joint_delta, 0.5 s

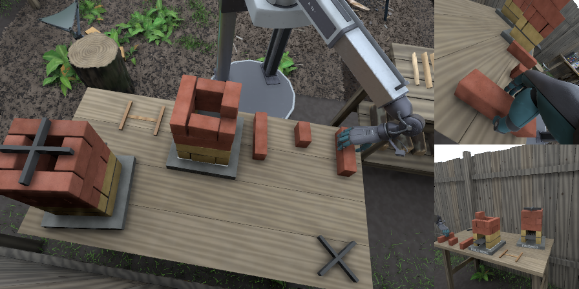R joints -21 78 261 -28 -103 130, 702 149 64, -1 0 -100, -33 -95 1, 59, tips 15 10 122, 21 84 123, 4 84 123, -12 84 119, -28 93 102. Torso joints 619. Base. Camera 1034 -498 990, -42 12 -90, 18 98 4

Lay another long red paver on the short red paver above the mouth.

R500487503501512507488t500504500i500494500m500490500r500495501l500501500 B500500500
